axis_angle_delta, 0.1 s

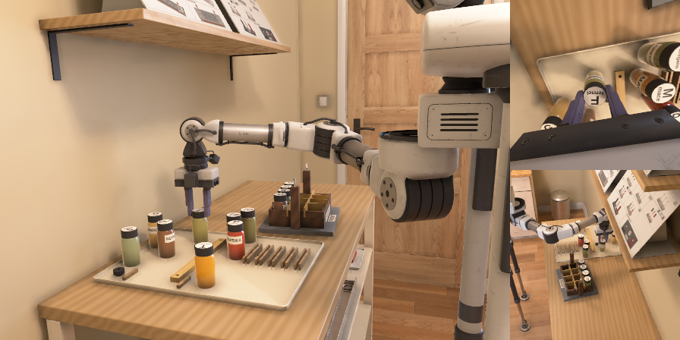R 791 -193 92, -1 0 -100, -100 -5 1, 38. Base. Camera 249 817 422, 34 -92 -19, -94 -34 -4

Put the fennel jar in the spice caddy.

position: -0.2 -0.4 3.1; rotation: -0.16 -0.46 0.87 0.6; gripper: 2.8
base: 0.0 0.0 0.0
